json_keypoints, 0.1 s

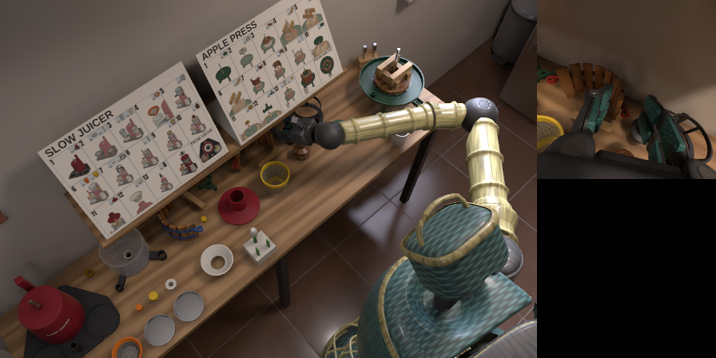R 828 -53 916, 80 29 -53, 35 -94 1, 52. Base. Camera -47 446 2323, 45 -22 -87, -52 -85 -5
{"arm": {"points": [732.4, -88.1, 980.2, 815.4, -19.5, 916.1, 840.4, -87.3, 916.7]}, "base": [0.0, 0.0, 0.000]}

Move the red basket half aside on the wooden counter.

{"arm": {"points": [740.6, -82.6, 973.8, 827.8, -26.4, 908.9, 844.1, -71.8, 909.4]}, "base": [-0.1, 0.0, 0.000]}
